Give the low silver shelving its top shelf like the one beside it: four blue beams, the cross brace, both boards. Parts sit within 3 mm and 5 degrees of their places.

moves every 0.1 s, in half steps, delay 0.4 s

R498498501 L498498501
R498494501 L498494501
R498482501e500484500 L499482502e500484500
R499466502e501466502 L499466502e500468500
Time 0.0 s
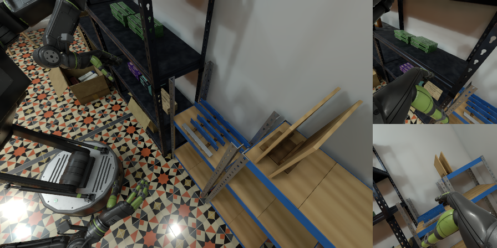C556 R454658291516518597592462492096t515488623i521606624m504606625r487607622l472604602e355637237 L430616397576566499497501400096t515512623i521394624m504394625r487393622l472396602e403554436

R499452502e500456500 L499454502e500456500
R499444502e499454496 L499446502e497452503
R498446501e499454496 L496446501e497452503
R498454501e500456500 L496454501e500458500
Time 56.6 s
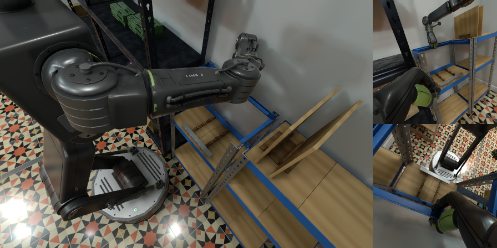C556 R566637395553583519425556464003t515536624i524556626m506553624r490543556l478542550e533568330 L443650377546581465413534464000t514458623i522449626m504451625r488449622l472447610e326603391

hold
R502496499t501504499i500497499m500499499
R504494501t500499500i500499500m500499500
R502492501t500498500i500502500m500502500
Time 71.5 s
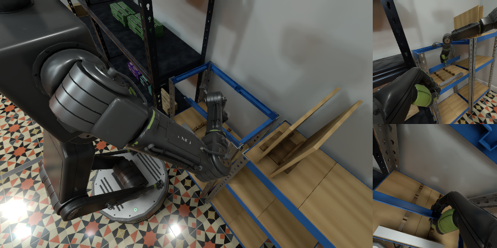C556 R538674373473596491585528545004t515536623i524555625m506554624r489543556l478542551e520606291 L443650377546581465413534464000t514458623i522449626m504451625r488449622l472447610e326603391

R490470493499500502500
R495482497
R498488499
hold
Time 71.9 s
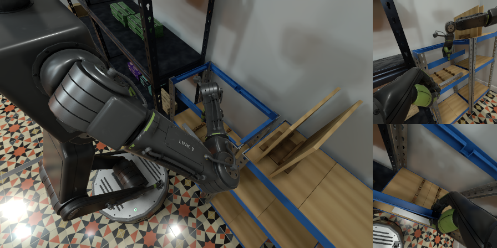C556 R529658365468594488584533544004t515536623i524555625m506554624r489543556l478542551e523601283 L443650377546581465413534464000t514458623i522449626m504451625r488449622l472447610e326603391

R500494500
hold
hold
hold
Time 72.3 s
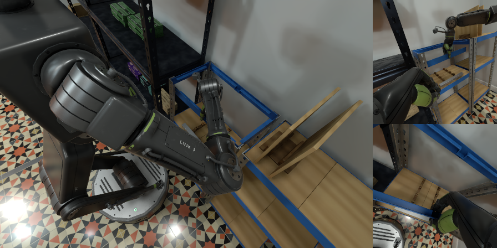C556 R527654364468594488583535543004t515536623i524555625m506554624r489543556l478542551e523600282 L443650377546581465413534464000t514458623i522449626m504451625r488449622l472447610e326603391

R493488498497502503500
R488476493494506508500
R485462490492506509500
R485452490492506509500
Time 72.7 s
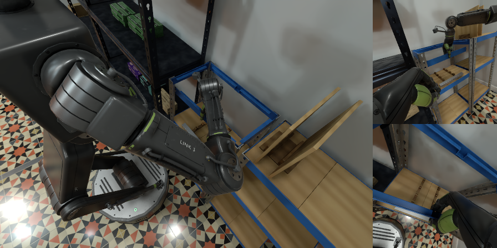C556 R527654364467594488583535543004t515536623i524555625m506554624r489543556l478542551e524600282 L443650377546581465413534464000t514458623i522449626m504451625r488449622l472447610e326603391

R488444493t501508498m500497498
R493442496
R495452495
R492468494
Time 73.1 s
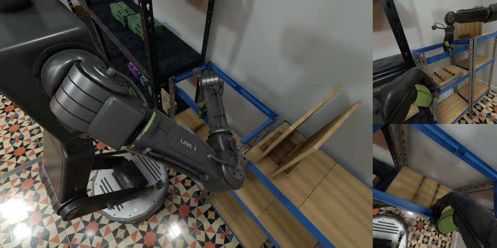C556 R524648363462591485583541539004t515536623i524555625m506554624r489543556l478542551e524599283 L443650377546581465413534464000t514458623i522449626m504451625r488449622l472447610e326603391

R490484493
R490492493
R490496493
R490498495
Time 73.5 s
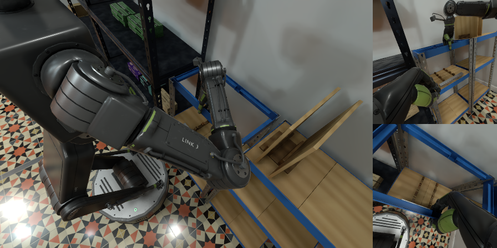C556 R522638361461591485583542537004t515536623i524555625m506554623r489543556l478542551e527596284 L443650377546581465413534464000t514458623i522449626m504451625r488449622l472447610e326603391

R490498495
R490498495
R491498492
R490498493
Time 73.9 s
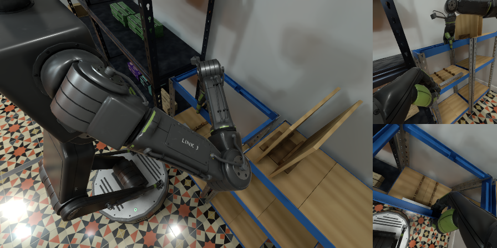C556 R520636360461591484583542537004t515536623i524555625m506554623r489543556l478542551e527596283 L443650377546581465413534464000t514458623i522449626m504451625r488449622l472447610e326603391

Rt501505499m500495498
hold
hold
R493502496
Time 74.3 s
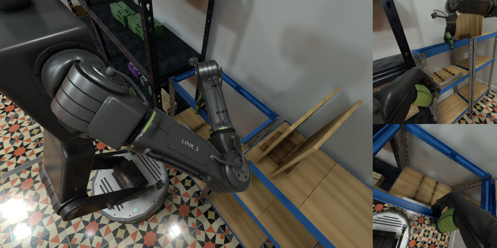C556 R519636359461591485583542537003t515538623i524556626m506555623r489543556l478542551e526596282 L443650377546581465413534464000t514458623i522449626m504451625r488449622l472447610e326603391

R493506496
R493510496
R493512496
R495512497
R496508499
